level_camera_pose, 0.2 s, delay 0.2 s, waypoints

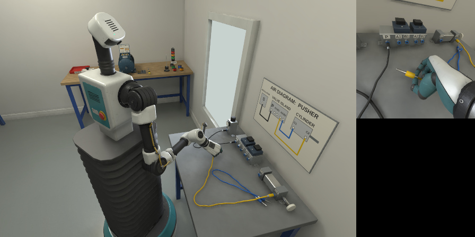R 234 858 895, 17 91 38, 91 1 -42, 0, tips 17 35 106, 19 54 107, 7 44 63, -10 41 57, -22 41 52. Base. Camera 892, 0 55 83, 100 1 0
R559714474517591538591501458000t500500500i500500500m500500500r500500500l500500500 B500500500

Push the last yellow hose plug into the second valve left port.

R559714474517591538591501458001t501509496i502491495m500500499r500502499l500501499
